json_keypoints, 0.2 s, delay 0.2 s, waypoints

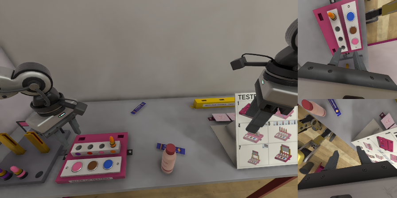R 320 -310 252, 0 0 -100, 79 -62 0, 56. L 398 211 158, 0 -1 -100, -87 49 -1, 37. Base. Camera 126 -10 493, 79 -9 -60, -12 -99 0
{"right": {"points": [320.2, -310.2, 372.4, 290.5, -286.8, 252.4, 350.0, -333.5, 252.4]}, "left": {"points": [397.9, 211.5, 277.8, 373.4, 224.7, 157.6, 423.2, 196.8, 158.0]}, "base": [0.0, 0.0, 0.000]}

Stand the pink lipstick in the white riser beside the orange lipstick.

{"right": {"points": [319.8, -311.0, 372.5, 290.4, -287.3, 252.4, 349.7, -334.4, 252.5]}, "left": {"points": [376.8, 307.6, 271.2, 352.0, 321.0, 151.1, 402.8, 294.8, 151.3]}, "base": [-0.2, -0.2, 0.000]}
